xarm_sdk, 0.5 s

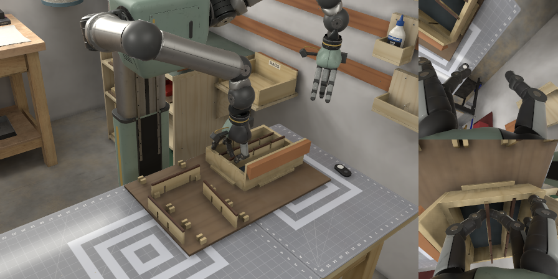R 486 -14 77, -11 8 -99, -99 0 11, 0, tips 0 -11 144, 23 78 145, 0 6 146, -23 77 145. L 515 341 230, 0 1 -100, -55 84 0, 63, tips 0 42 145, 23 -100 131, 0 -39 147, -23 -103 129. Base. Camera 1341 -826 890, -65 54 -54, 62 79 4
right.set_servo_cartesian([486.2, -13.9, 77.2, 173.7, 4.3, -90.7])
right.set_gripper_position(0)
right.move_thumb(0.0, -10.7, 144.1)
right.move_index(23.0, 78.0, 145.3)
right.move_middle(0.0, 6.3, 146.1)
right.move_ring(-23.0, 77.4, 145.0)
left.set_servo_cartesian([515.1, 340.7, 229.8, 179.8, 0.3, -146.6])
left.set_gripper_position(426)
left.move_thumb(0.0, 41.6, 145.1)
left.move_index(23.0, -100.5, 131.1)
left.move_middle(0.0, -39.3, 146.7)
left.move_ring(-23.0, -102.6, 129.1)
base.move(0.0, 0.0, 0.0)

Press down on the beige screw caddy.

right.set_servo_cartesian([486.5, -14.3, 63.8, 173.8, 4.3, -90.7])
right.move_thumb(0.0, 10.0, 133.3)
right.move_index(23.0, 77.6, 145.5)
right.move_middle(0.0, -26.6, 124.2)
right.move_ring(-23.0, 77.5, 145.0)
left.set_servo_cartesian([515.0, 340.6, 229.8, 179.7, 0.3, -146.6])
left.set_gripper_position(430)
left.move_thumb(0.0, 42.4, 145.1)
left.move_index(23.0, -103.2, 128.5)
left.move_middle(0.0, -39.2, 146.7)
left.move_ring(-23.0, -102.6, 129.5)
base.move(0.0, -0.2, 0.0)
